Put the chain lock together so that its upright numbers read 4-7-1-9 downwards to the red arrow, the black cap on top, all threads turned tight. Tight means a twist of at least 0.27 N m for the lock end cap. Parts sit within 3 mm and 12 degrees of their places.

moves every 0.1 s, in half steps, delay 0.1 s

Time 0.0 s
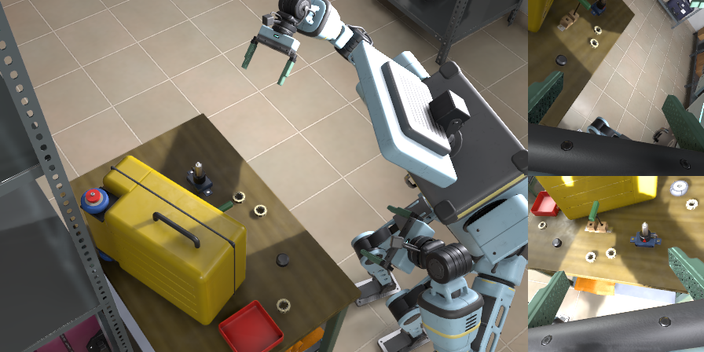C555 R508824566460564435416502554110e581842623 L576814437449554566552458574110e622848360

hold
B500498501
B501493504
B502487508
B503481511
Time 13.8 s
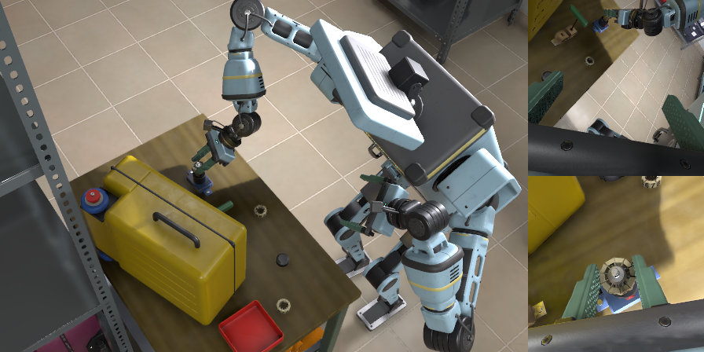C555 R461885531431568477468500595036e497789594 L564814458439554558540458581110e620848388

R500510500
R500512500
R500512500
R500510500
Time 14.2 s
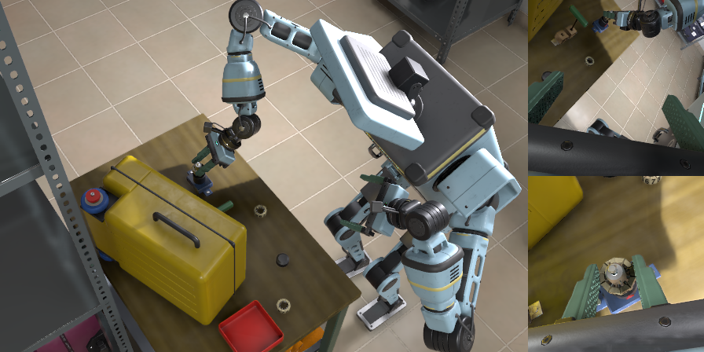C555 R461888531431568477468500595036e496791593 L564814458439554558540458581110e620848389

R500510500
R500512500
R500512500
R500512500
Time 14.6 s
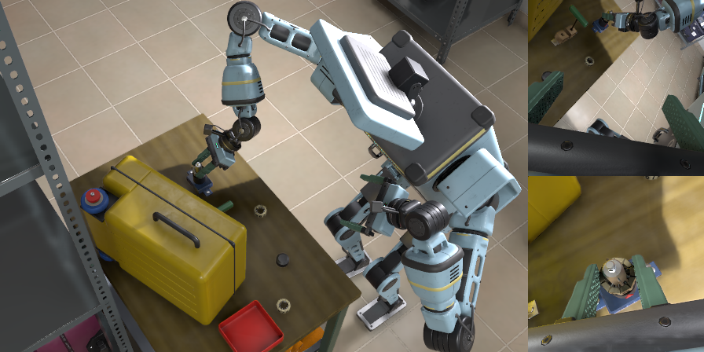C555 R461890531431568477468500595036e495793592 L564814458439554558540458581110e620848389

R500512500
R500510500
R500510500
R500512500
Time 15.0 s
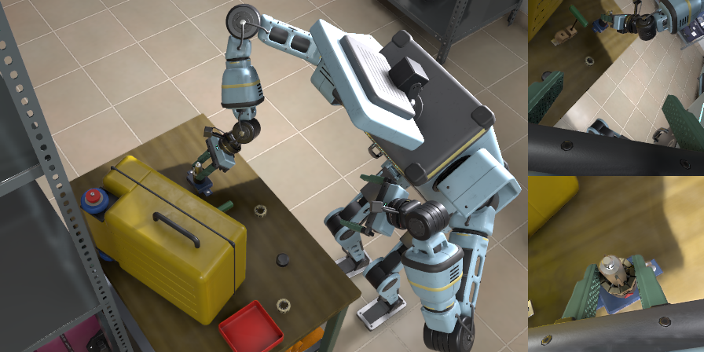C555 R461893531431568477468500595036e495795591 L564814458439554558540458581110e620848389

hold
R498502499500500500500
hold
hold
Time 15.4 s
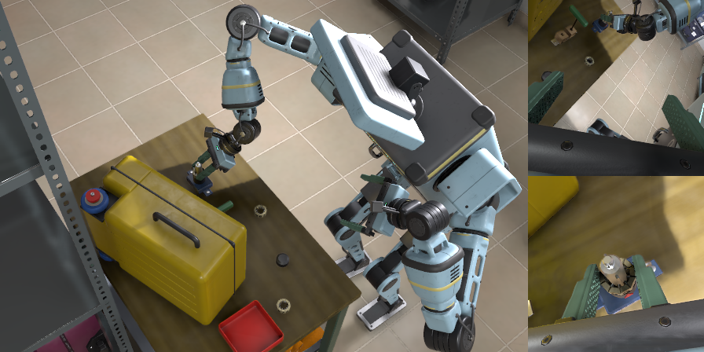C555 R461893531430568477468499595036e495795591 L564814458439554558540458581110e620848389

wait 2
R498500499
Re503502505 L500498500e494498498
R498498499e504504507 Le489498495
Re505504510 Le483500493
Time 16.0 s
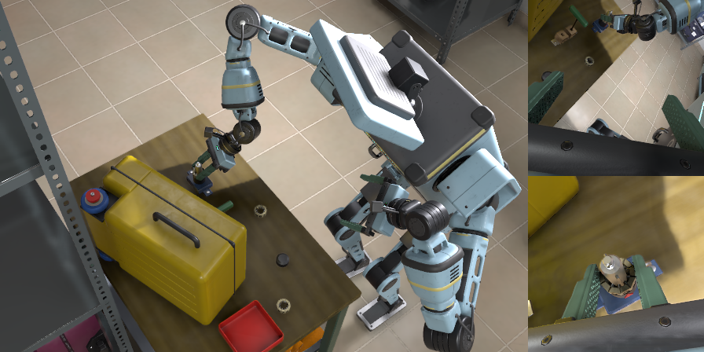C555 R461893531430568477468499595036e495795591 L564814458439554558540458581110e620848388

Re505506510 Le479500494
Re507508512 Le475500493
Re509508513 L498498499e476500491
Re511510513 Le475500493
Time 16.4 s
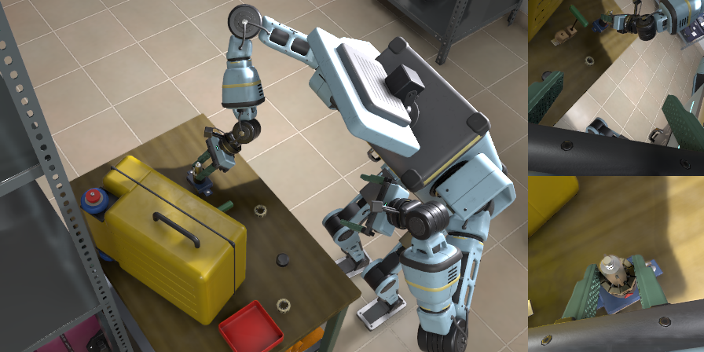C555 R461893531431568477468499595036e496796593 L564814458439554558540458581110e616848387

Re510510515 Le475500493
Re511510513 L500500500e475500493
Re511510512 Le477500493
Re509510511 Le480500496
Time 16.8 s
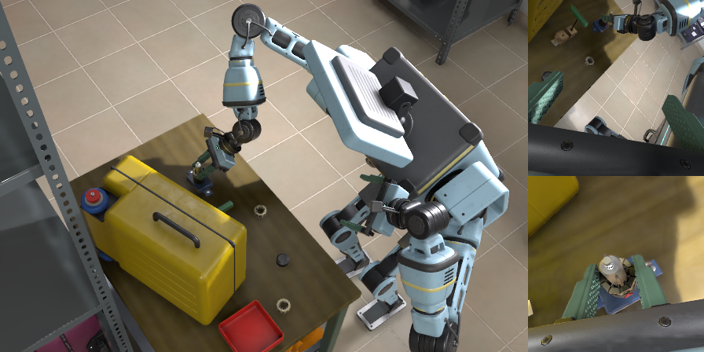C555 R461893531431568477468499595036e498799596 L564814458439554558540458581110e610848385

R501500498e508508509 L500500500e484500498
Re507508506 Le488502497
L498502499
hold
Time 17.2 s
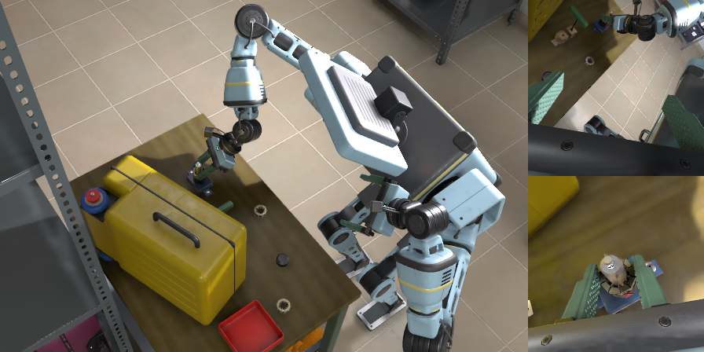C555 R461893531430568477468499595036e500801598 L564814458439554558540458581110e606848384

L500502500
hold
hold
R498502499498500499521
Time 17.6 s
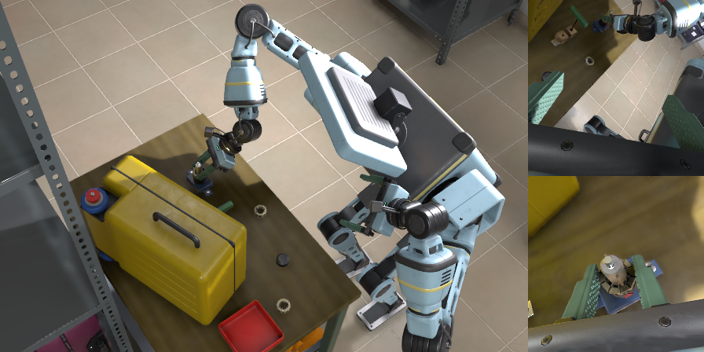C555 R461893531430568477468499595036e500801598 L564814458439554558540458581110e606849384

hold
R500500500
R504496501
R510490503
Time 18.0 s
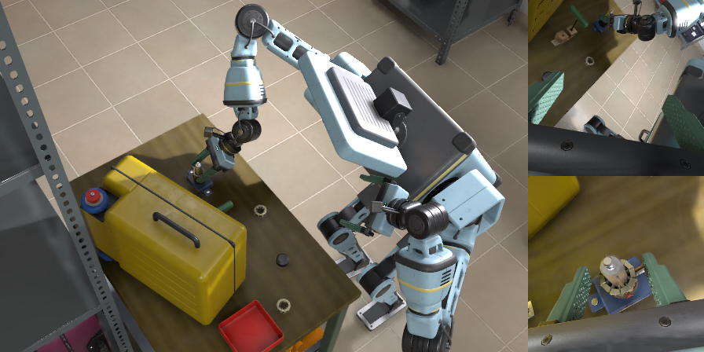C555 R461893531430568477468500595057e500801598 L564814458439554558540458581110e606849384

R517478505
R521466508
R523460509
R523458509
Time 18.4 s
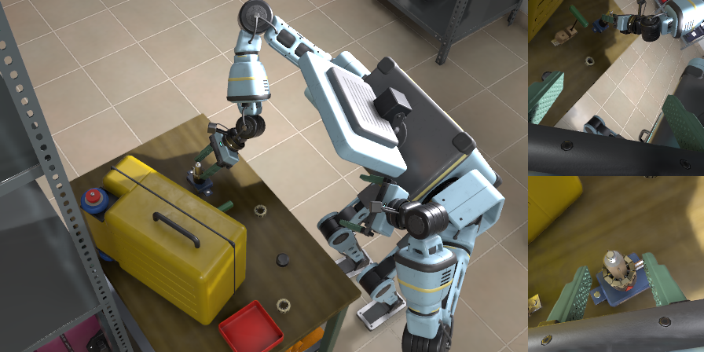C555 R464888532430568477468500595057e503798601 L564814458439554558540458581110e606849384

R517466505
R512478503
hold
hold
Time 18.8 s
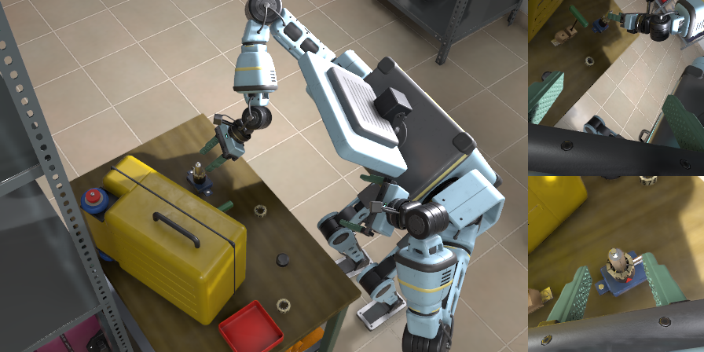C555 R468881533430568477468500595057e508792604 L564814458439554558540458581110e606849384

hold
hold
hold
R498498499498498499500
R496496499496498501500
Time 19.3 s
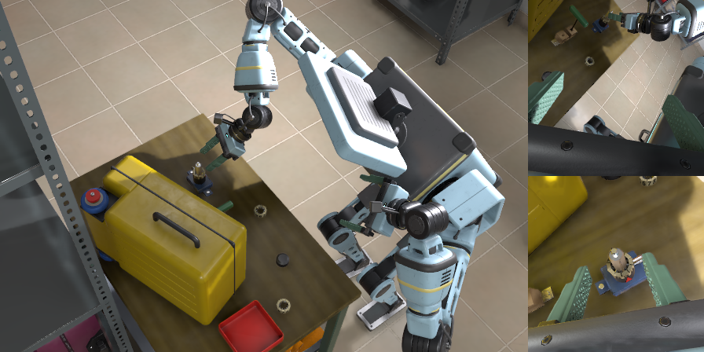C555 R468880533430568477468500595057e508792604 L564814458439554558540458581110e606849384

R494492500493498502500e511502513
R490488499491496504500e514500516
R488482497488492505500e516504525
R486478498486490506500e517508534
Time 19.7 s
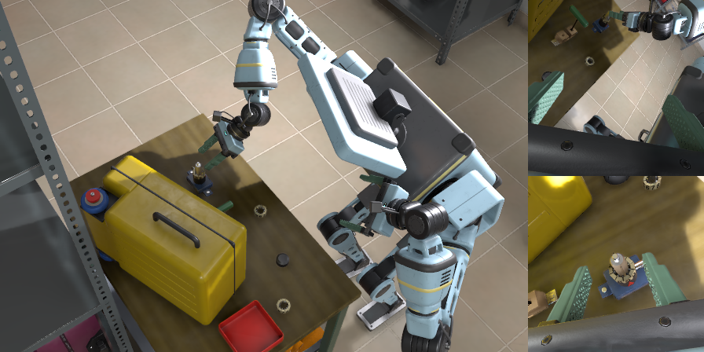C555 R467879533430566472466504594057e511793607 L564814458439554558540458581110e606849384

R486478498484490506500e520512539
R488476497481488507500e521520541
R491474495481484507500e524522546
R495474495481480507500e526526547
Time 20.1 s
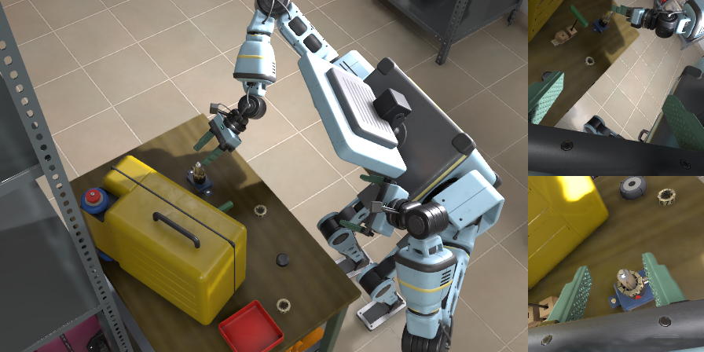C555 R464874532430559460459513590057e515795616 L564814458439554558540458581110e606849384

R502476492479478507500e526534547
R509480490481476507500e524542546
R516484486483472508500e522548546
R526490482483468508500e519552541
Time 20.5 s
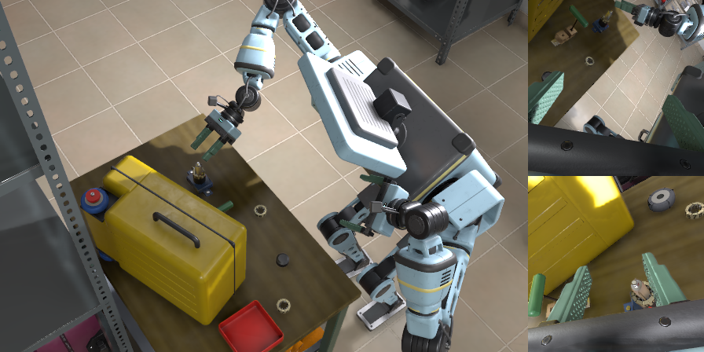C555 R465868530436547439443524579057e521802626 L564814458439554558541458581110e606849384

R535498481486466506500e517554536
R544506477490464507500
R550512471494460507500
R557518468496458507500
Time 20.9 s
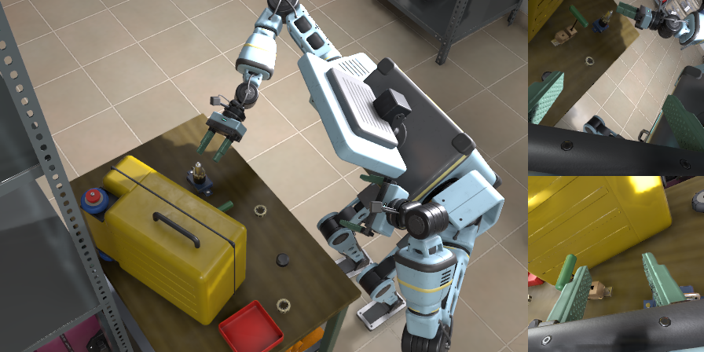C555 R472868526452536420424528558057e524815634 L564814458439554558540458581110e606849384

R561526470498458508500
R563532468502458507500
R565538469508458509500e483552495
R565542471510458509500e481552493
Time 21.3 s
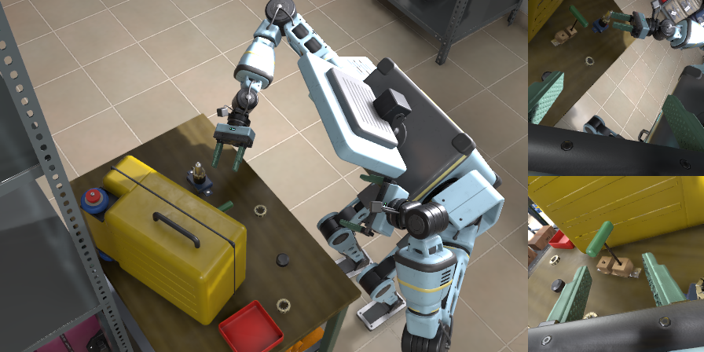C555 R486873519479533408408524530057e523829637 L564814458439554558540458581110e606849384

R562544474511460512500e479548486
R556544479515462513500e478546483
R551544483517464513500e476538483
R543544487517468513500e475528478
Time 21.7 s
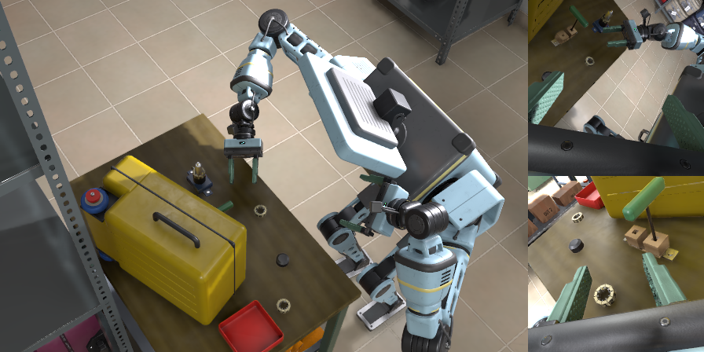C555 R499882513504541409401514502057e519840634 L564814458439554558540458581110e606849384

R538542490517470513500
R529540494515474513500
R522534496514478510500
R518528497514484510500e482508482
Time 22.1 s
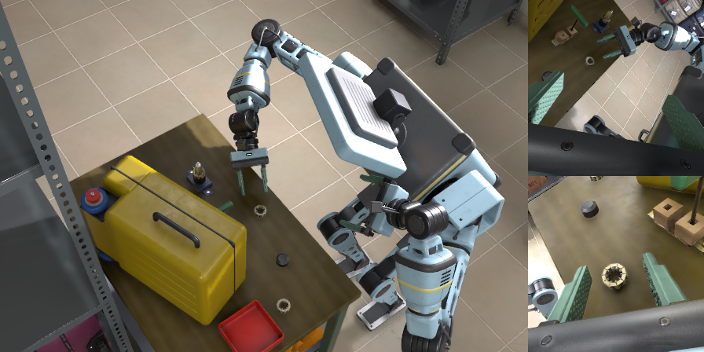C555 R508892511519553417402505481057e514846629 L564814458439554558540458581110e606849384

R513522499512488510500e485502485
R508516500509490507500e489502488
R504510501505494504500
hold
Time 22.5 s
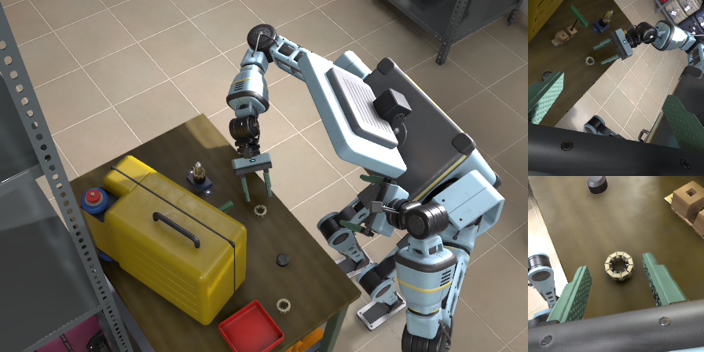C555 R511897510524561424404501471057e511847626 L564814458439554558540458581110e606849384

R500500500
hold
hold
R502506494
R504512487500498500500
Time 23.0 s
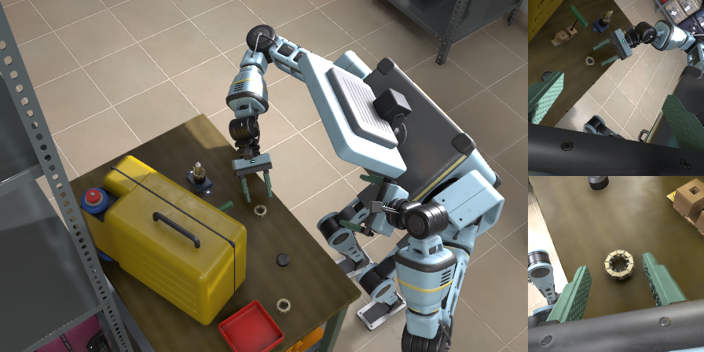C555 R511897510524562425405500470057e510847626 L564814458439554558540458581110e606849384

R506520479
R508526473
R507526477
R504522485
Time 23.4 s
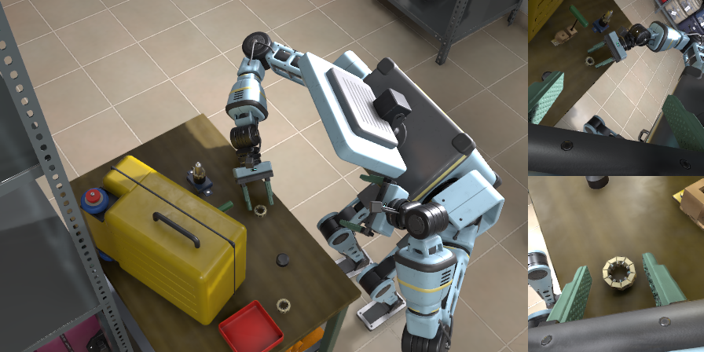C555 R512902505525562425405500469057e508851622 L564814458439554558540458581110e606849384

R503516490
R502510494
R501506498
hold
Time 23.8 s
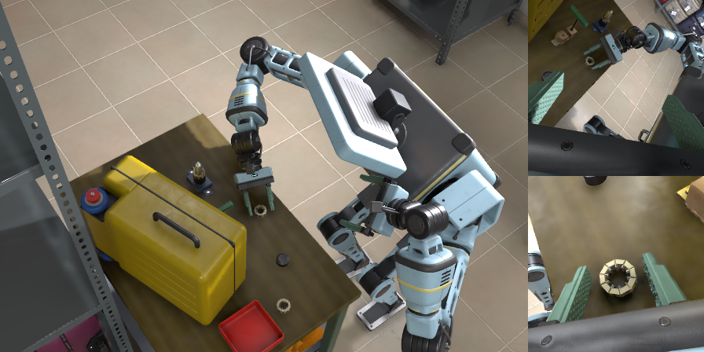C555 R513905503525562425405500469057e506854619 L564814458439554558540458581110e606849384

hold
R499500502500500500472
hold
hold
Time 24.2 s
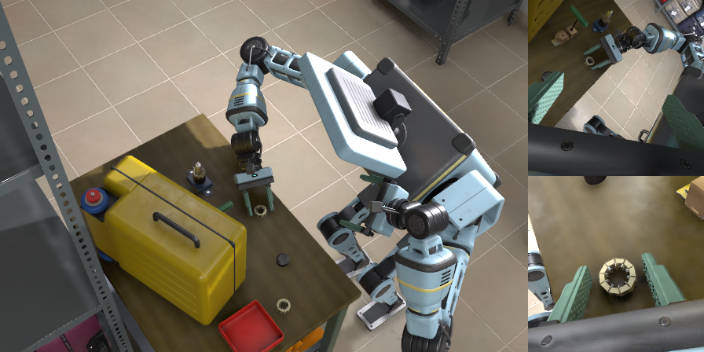C555 R513905504525562425405500469049e506854619 L564814458439554558540458581110e606849384

hold
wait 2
R500498500
R498492499500500500504
R495486503500502500500
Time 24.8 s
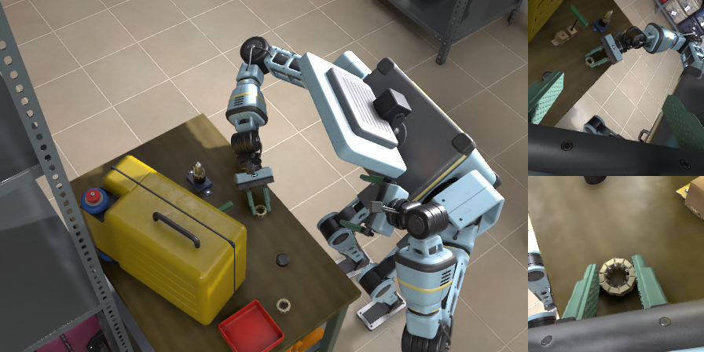C555 R513905504525562425405500469036e506854620 L564814458439554558540458581110e606849384

R483476508500510500500
R470466516500518500500
R454460524499524502500
R443460532500530500500
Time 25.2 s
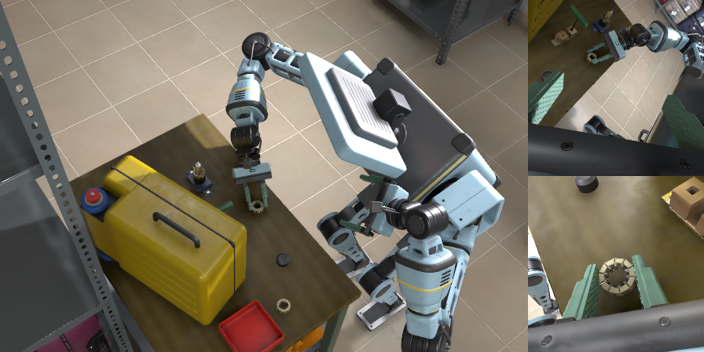C555 R509900506519562424403500476037e508850622 L564814458439554558540458581110e606849384

R436460534500534500500
R436462536498534499500
R433462537500536500500
R436462536500536500500
